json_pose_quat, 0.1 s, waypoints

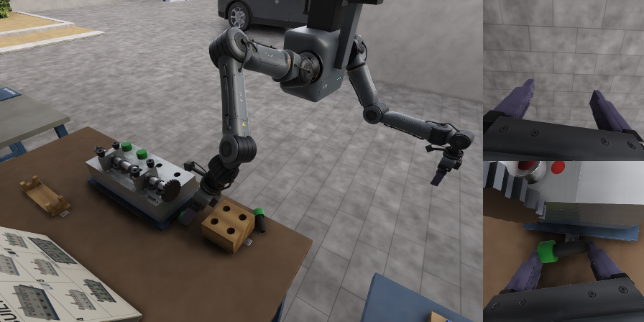R 54 -795 894, -39 -34 -86, -44 88 -15, 76. L 614 183 746, 0 0 -100, 0 100 0, 94. Base. Camera 539 -1103 1526, -53 59 -61, 74 67 1
{"right": {"position": [0.054, -0.795, 0.894], "rotation": [0.235, 0.202, -0.942, 0.130], "gripper": 0.076}, "left": {"position": [0.614, 0.183, 0.746], "rotation": [0.000, 0.000, -1.000, 0.000], "gripper": 0.094}, "base": [0.000, 0.000, 0.000]}

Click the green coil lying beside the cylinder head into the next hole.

{"right": {"position": [0.055, -0.793, 0.896], "rotation": [0.226, 0.267, -0.925, 0.146], "gripper": 0.066}, "left": {"position": [0.614, 0.184, 0.746]}}
